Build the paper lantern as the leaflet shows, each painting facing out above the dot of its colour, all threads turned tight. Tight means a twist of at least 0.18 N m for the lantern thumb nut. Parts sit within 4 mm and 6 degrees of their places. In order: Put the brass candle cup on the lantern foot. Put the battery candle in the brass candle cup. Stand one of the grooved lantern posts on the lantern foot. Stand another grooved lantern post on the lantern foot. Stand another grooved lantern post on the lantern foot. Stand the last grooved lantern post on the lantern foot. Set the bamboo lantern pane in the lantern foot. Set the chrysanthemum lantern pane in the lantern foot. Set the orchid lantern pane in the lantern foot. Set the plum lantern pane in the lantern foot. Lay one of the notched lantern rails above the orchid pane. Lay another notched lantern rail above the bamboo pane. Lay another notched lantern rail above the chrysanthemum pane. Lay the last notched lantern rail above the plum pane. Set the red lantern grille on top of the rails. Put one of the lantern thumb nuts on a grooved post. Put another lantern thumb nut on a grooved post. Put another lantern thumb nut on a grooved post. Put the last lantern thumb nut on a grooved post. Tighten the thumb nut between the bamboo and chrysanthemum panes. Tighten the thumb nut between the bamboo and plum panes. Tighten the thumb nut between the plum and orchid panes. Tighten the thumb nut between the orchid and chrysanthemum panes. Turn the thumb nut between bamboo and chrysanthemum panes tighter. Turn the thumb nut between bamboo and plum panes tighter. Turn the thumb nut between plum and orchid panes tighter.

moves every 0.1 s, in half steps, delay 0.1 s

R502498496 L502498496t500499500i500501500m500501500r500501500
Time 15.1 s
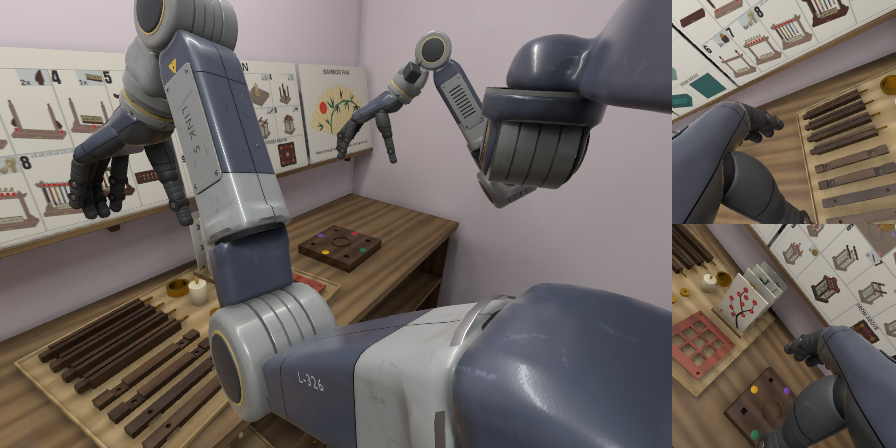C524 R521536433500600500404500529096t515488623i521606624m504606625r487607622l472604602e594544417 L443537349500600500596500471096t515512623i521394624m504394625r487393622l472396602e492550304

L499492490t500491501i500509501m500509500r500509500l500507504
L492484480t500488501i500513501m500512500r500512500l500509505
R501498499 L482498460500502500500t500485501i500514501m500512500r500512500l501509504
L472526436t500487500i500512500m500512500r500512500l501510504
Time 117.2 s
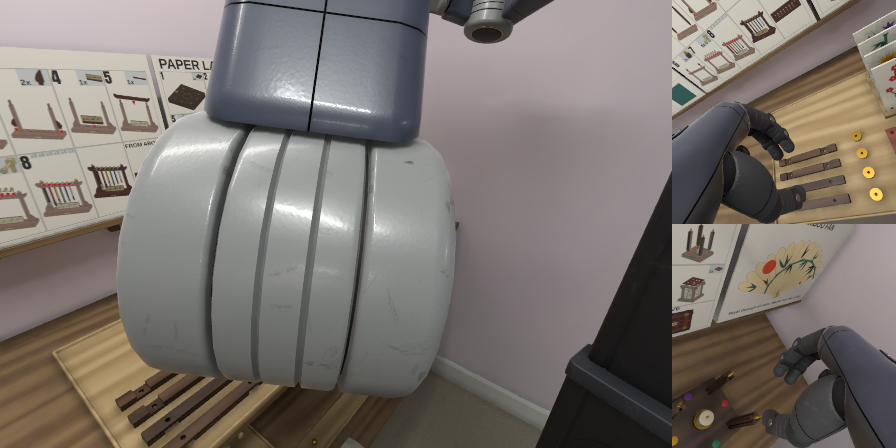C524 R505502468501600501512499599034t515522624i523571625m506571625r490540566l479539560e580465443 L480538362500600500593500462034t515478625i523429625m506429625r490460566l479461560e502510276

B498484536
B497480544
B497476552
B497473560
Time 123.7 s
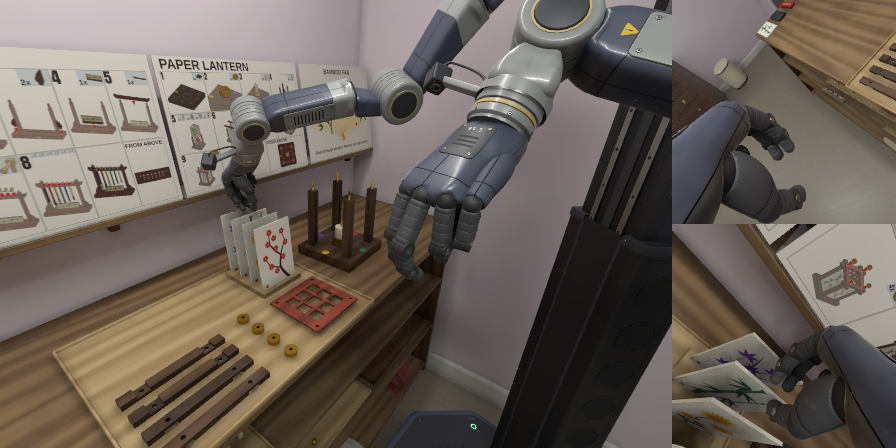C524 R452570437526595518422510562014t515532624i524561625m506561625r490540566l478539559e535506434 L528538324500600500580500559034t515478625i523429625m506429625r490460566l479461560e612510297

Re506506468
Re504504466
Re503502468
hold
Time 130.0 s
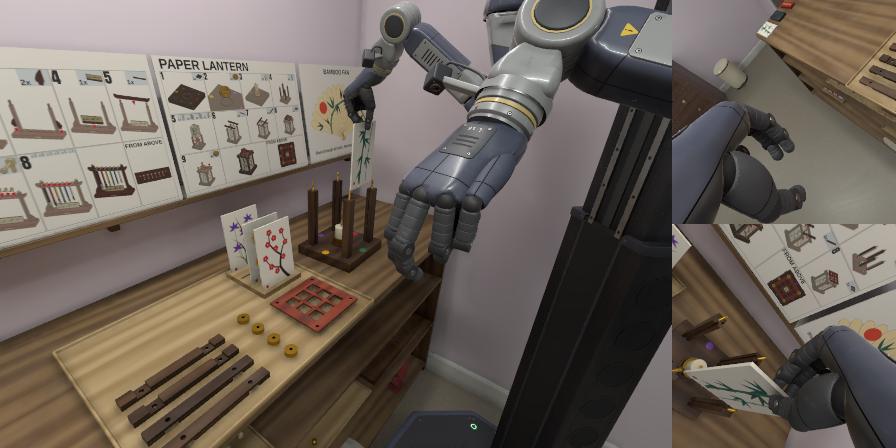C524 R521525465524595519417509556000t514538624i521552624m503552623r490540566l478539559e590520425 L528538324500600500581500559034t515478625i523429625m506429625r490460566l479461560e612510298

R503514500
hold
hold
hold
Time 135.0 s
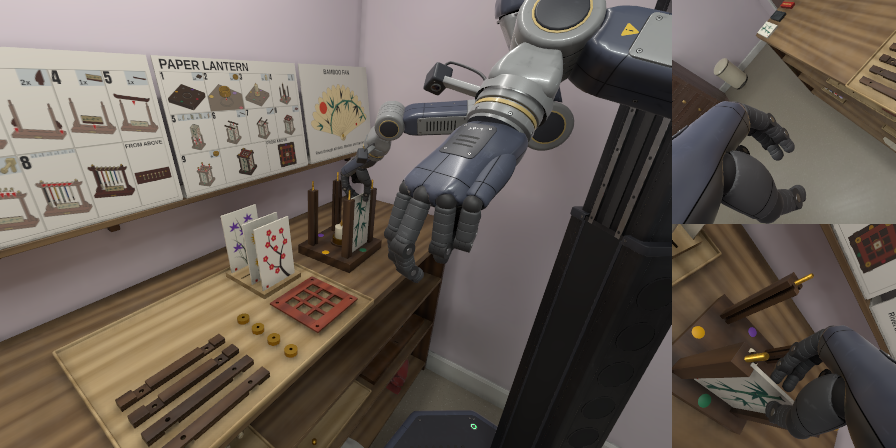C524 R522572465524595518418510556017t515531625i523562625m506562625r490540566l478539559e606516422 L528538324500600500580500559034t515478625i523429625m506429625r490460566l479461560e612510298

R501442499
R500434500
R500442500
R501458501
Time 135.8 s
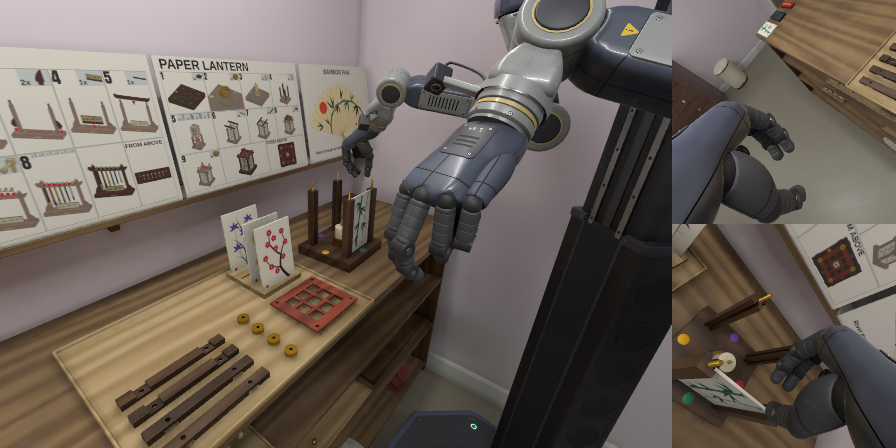C524 R522555465524595518418510556017t515531625i523562625m506562625r490540566l478539559e605516422 L528538324500600500580500559034t515478625i523429625m506429625r490460566l479461560e612510298

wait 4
R501500499e502502509
Re505500520
Re506500527
Re507498529
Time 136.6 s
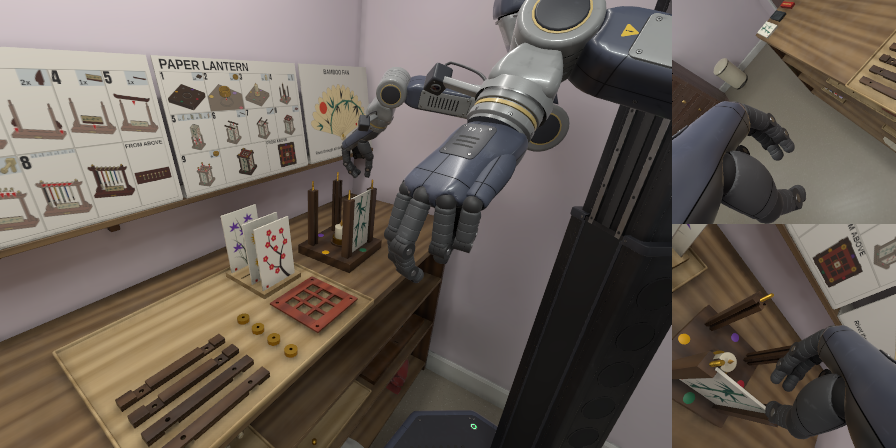C524 R522555465524595518418510556017t515531625i523562625m506562625r490540566l478539559e606516424 L528538324500600500581500559034t515478625i523429625m506429625r490460566l479461560e612511298

Re506498530
Re504496531
Re506496533
Re504496534
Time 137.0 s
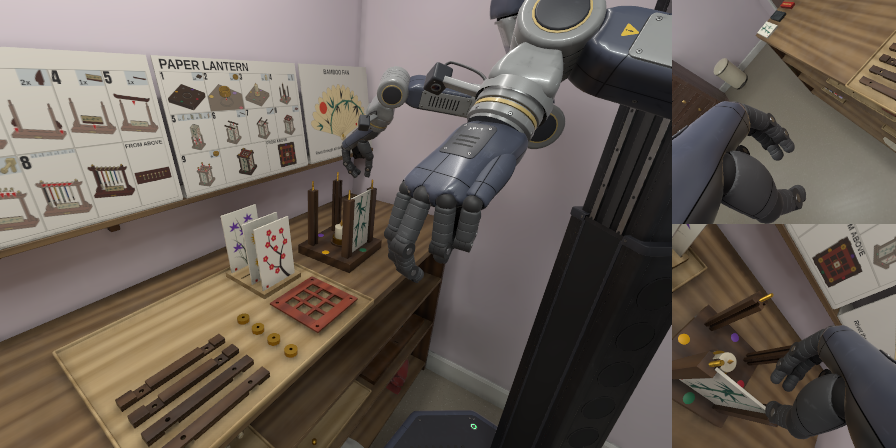C524 R521555465524595518418510556017t515531625i523562625m506562625r490540566l478539559e607516431 L528538324500600500580500559034t515478625i523429625m506429625r490460566l479461560e612511298

Re506494536
Re503492538
Re502492541
Re502490544
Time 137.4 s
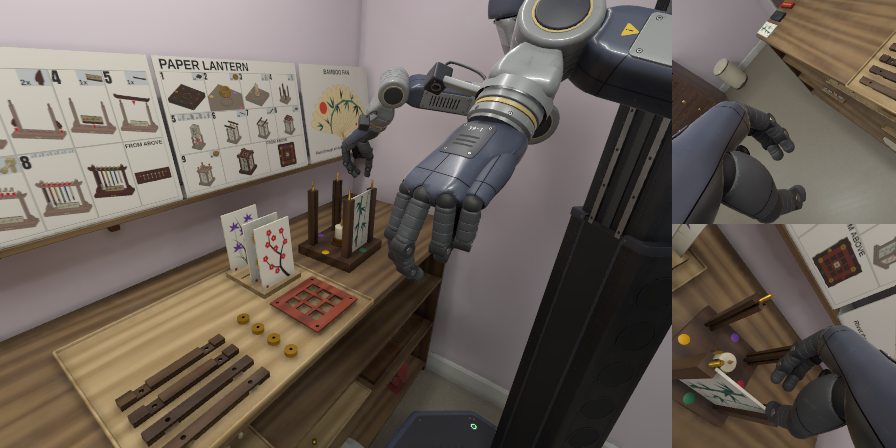C524 R521555465524595518418510556017t515531625i523562625m506562625r490540566l478539559e608515438 L528538324500600500580500559034t515478625i523429625m506429625r490460566l479461560e612511298

R501500499e502488547
Re499486550
R503500500e498484554
Re495482554
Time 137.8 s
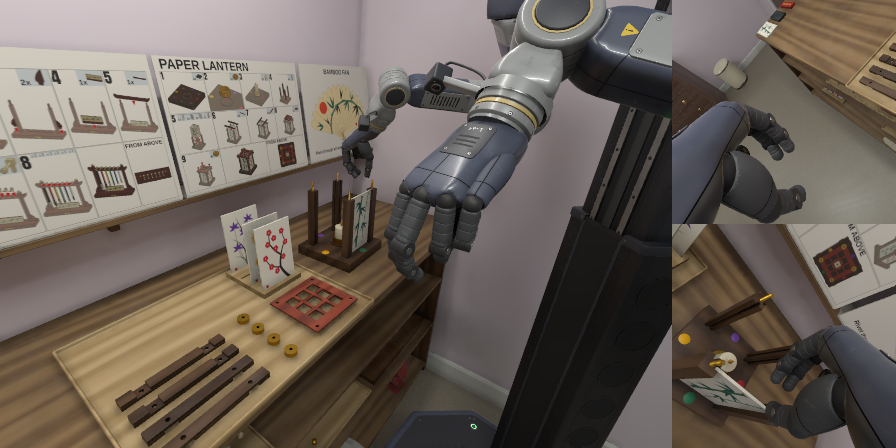C524 R521555465524595518418510556017t515531625i523562625m506562625r490540566l478539559e609511452 L528538324500600500581500559034t515478625i523429625m506429625r490460566l479461560e612511298

hold
Re497496514
hold
hold
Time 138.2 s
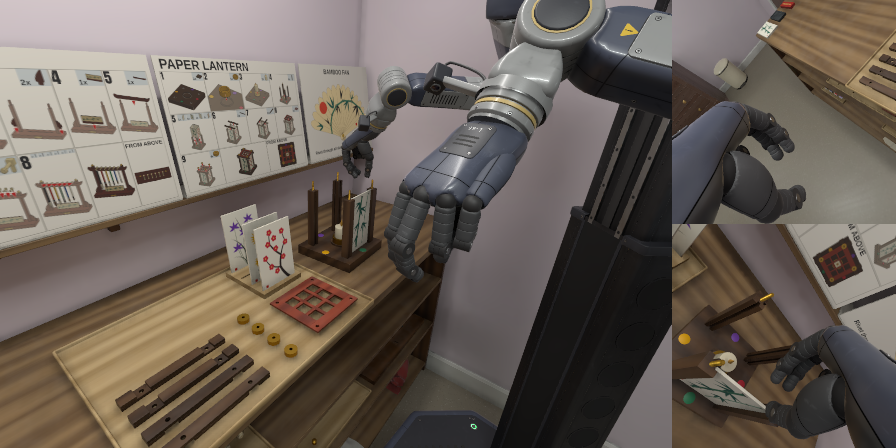C524 R521555465524595518418510556017t515531625i523562625m506562625r490540566l478539559e608510456 L528538324500600500581500559034t515478625i523429625m506429625r490460566l479461560e612511298

hold
R485488492499500501500t500502499i500499500m500499500
R465478483497502503500
R441484468493504504500t500501500
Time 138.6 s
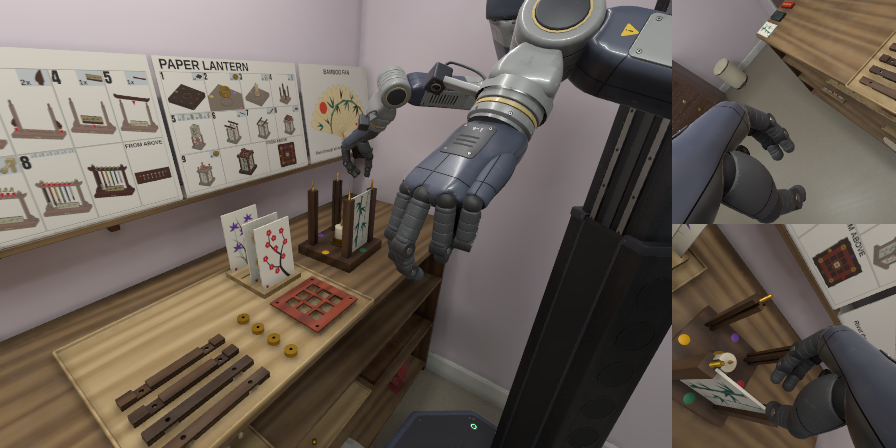C524 R520554465524596518418510556016t515531625i523562625m506562625r490540566l478539559e607511455 L528538324500600500580500559034t515478625i523429625m506429625r490460566l479461560e612511298

R420496457491504505500
R410504452490504507500
R410506449491504508500
R412510451491504508500
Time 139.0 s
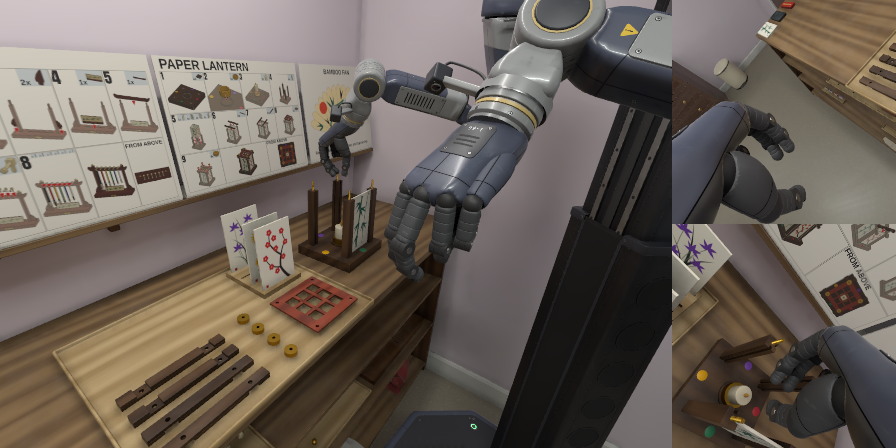C524 R504553456521597510419511558014t515532625i523561625m506562625r490540566l478539559e590520436 L528538324500600500580500559034t515478625i523429625m506429625r490460566l479461560e612511298

R413514455491502508500
R414518457491504508500
R411520456491504508500e424472429
R411522456491504511500e427468444
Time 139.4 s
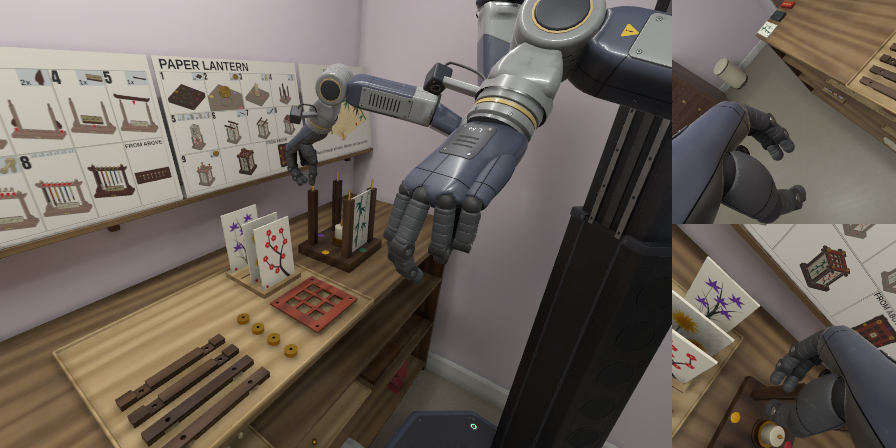C524 R484556445516599502420512559014t515532625i523561625m506561625r490540566l478539559e571519411 L528538324500600500580500559034t515478625i523429625m506429625r490460566l479461560e612511298

R414526457492504510500
R421532461492504510500
R432538467493502507500
R460544483497502506500
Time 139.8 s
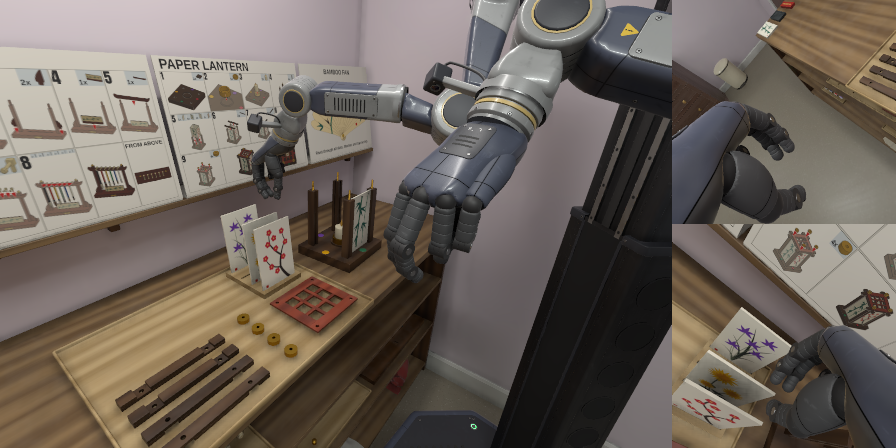C524 R465562435511599495421512560014t515532625i523561625m506561625r490540566l478539559e556512401 L528538324500600500580500559034t515478625i523429625m506429625r490460566l479461560e612510297

R486542497498502504500
R500526503
R503508503
hold
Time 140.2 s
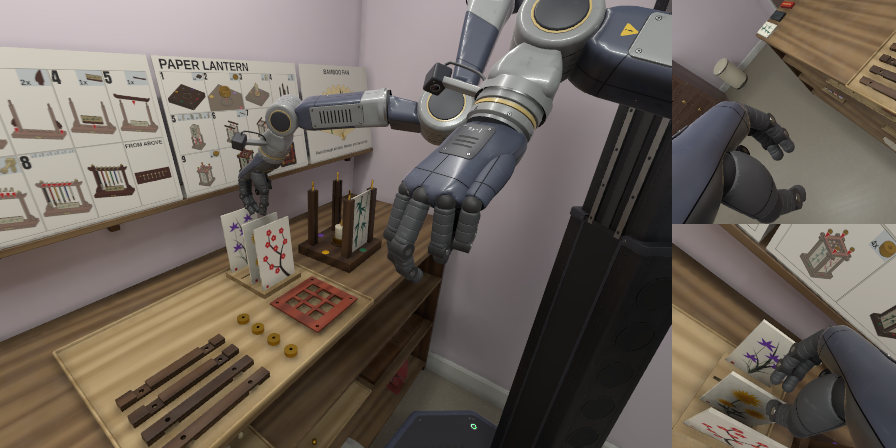C524 R459570433509599492421512561014t515532625i523561625m506561625r490540566l478539559e551510402 L528538324500600500581500559034t515478625i523429625m506429625r490460566l479461560e612510297

hold
R504510502501500501500
R507522502503498500500
R506526500
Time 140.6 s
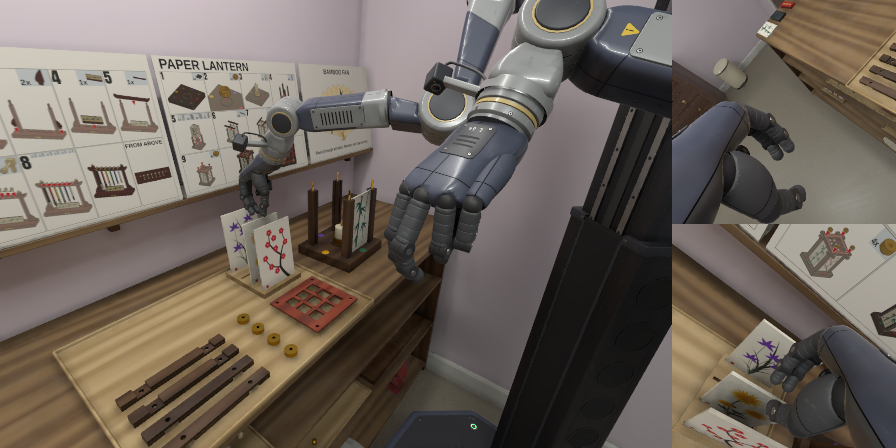C524 R459571433508599493421511561014t515532625i523561625m506561625r490540566l478539559e552511402 L528538324500600500580500559034t515478625i523429625m506429625r490460566l479461560e612510297

R504524502
R501520501
R503516500
hold
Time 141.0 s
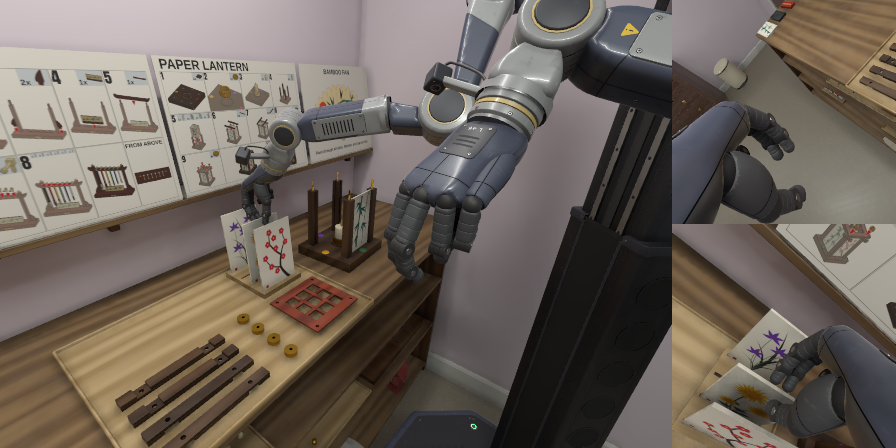C524 R460577433509599494421511560014t515532625i523561625m506561625r490540566l478539559e552511403 L528538324500600500580500559034t515478625i523429625m506429625r490460566l479461560e612510297

hold
hold
hold
Rt501509499i498496500m498496500
hold
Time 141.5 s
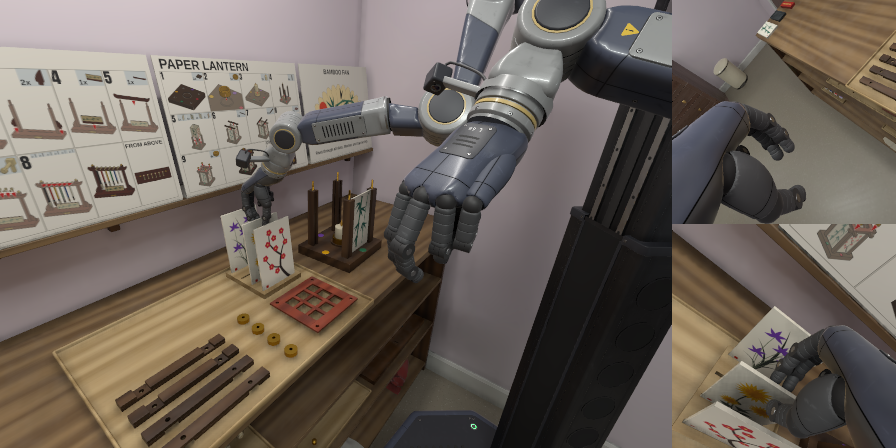C524 R460578433509599494421511560014t515532625i523561625m506561625r490540566l478539559e552511403 L528538324500600500580500559034t515478625i523429625m506429625r490460566l479461560e612510297

Ri498496500m499495500
Ri499496500m500494499
Rt500502500i499495499
Rt500504499i500494498m500493497
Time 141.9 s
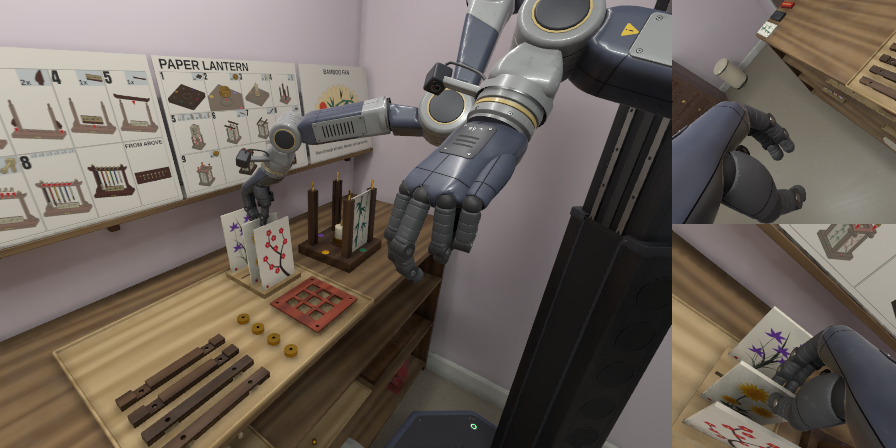C524 R460578433509599494421511560002t516539624i521556625m504556625r490540566l478539559e552511403 L528538324500600500580500559034t515478625i523429625m506429625r490460566l479461560e612510297

Rt500506498i500493497m500492496
Rt500509498i500493498m500492496
Rt500511497m500492496
Rt500514496
Rt500516495i499493497m501493496
hold
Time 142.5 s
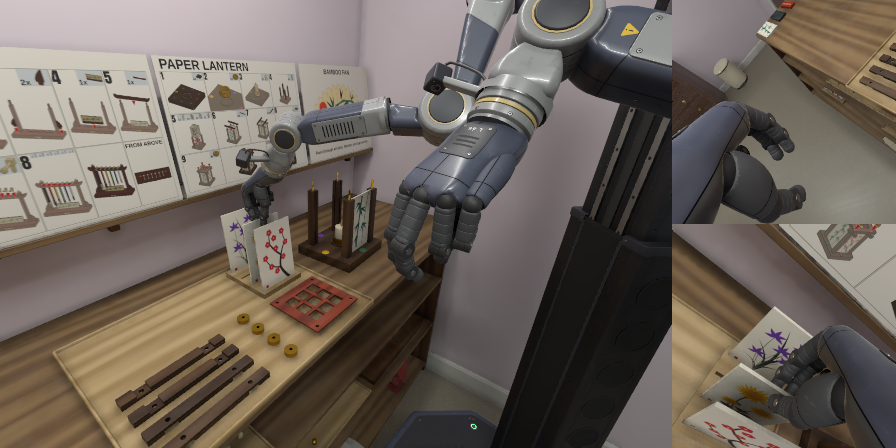C524 R460578433509599494421511560000t515539625i521553625m503553624r490540566l478539559e552511403 L528538324500600500580500559034t515478625i523429625m506429625r490460566l479461560e612510297

R501496501
R501472501
R503444500500502503500
R511422506501510501500e507496480
R523412514500520500500t498503498i500497499m501499499
